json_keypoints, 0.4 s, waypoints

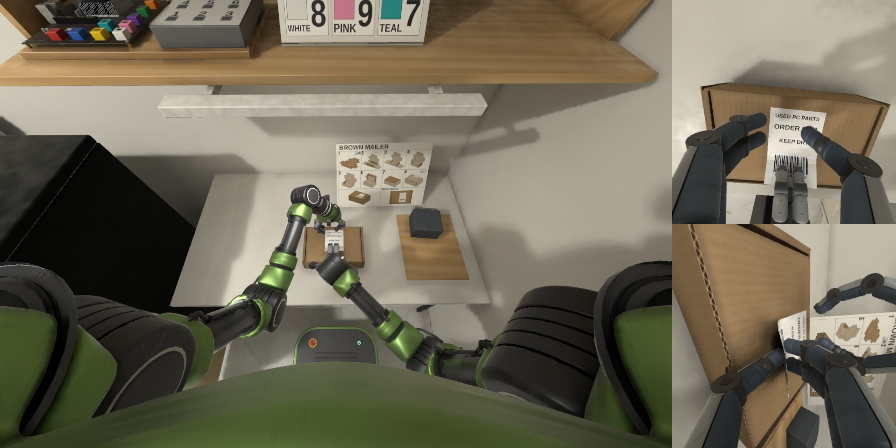R 457 9 101, 82 0 -58, 57 2 82, 0, tips 0 -6 145, 12 8 146, -12 7 146. L 539 25 123, 3 0 -100, 1 -100 0, 37, tips 0 27 145, 12 -27 146, -12 -27 147. Base. Head 0 60. Camera 100 0 924, 50 0 -87, 0 -100 0
{"right": {"points": [358.9, 8.3, 170.0, 451.3, 8.3, 92.8, 462.8, 8.8, 109.2], "thumb": [0.0, -6.1, 144.9], "index": [11.5, 7.5, 146.2], "middle": [-11.5, 7.1, 146.1]}, "left": {"points": [536.1, 24.9, 242.6, 539.3, -3.9, 122.7, 538.9, 53.3, 122.5], "thumb": [0.0, 27.4, 145.5], "index": [11.5, -26.9, 146.4], "middle": [-11.5, -26.8, 146.7]}, "base": [0.0, 0.0, 0.000], "head": [-0.002, 1.046]}

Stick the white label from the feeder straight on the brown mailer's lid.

{"right": {"points": [357.5, 8.1, 168.8, 449.8, 8.3, 91.4, 461.4, 8.8, 107.8], "thumb": [0.0, -1.6, 143.3], "index": [11.5, 1.3, 143.6], "middle": [-11.5, 0.6, 143.2]}, "left": {"points": [540.0, 10.1, 208.0, 542.5, -18.1, 88.0, 542.0, 38.6, 88.0], "thumb": [0.0, 26.5, 145.0], "index": [11.5, -27.3, 146.6], "middle": [-11.5, -25.9, 147.2]}, "base": [0.0, -0.1, 0.000]}
